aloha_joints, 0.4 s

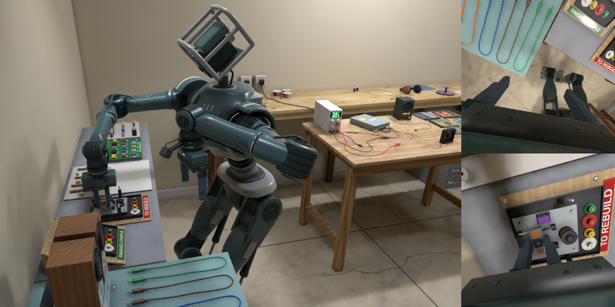R joints 87 21 -101 85 -91 79 -10, 487 -66 45, -1 -1 -100, -97 25 0, 23. L joints 127 79 -104 136 -68 101 -121, 283 289 232, 0 0 -100, 0 -100 0, 110. Torso joints 379. Base. Camera 647 1144 755, -45 -79 -41, -87 49 0
[2.222, 1.378, -1.810, 2.378, -1.189, 1.759, -2.119, 1.00, 1.525, 0.365, -1.762, 1.491, -1.596, 1.373, -0.181, 0.21, 0.379, 0.000, 0.000, 0.000]

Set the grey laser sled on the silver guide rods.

[2.222, 1.378, -1.810, 2.378, -1.189, 1.759, -2.119, 1.00, 1.525, 0.368, -1.763, 1.495, -1.597, 1.373, -0.180, 0.35, 0.379, 0.000, 0.000, 0.000]
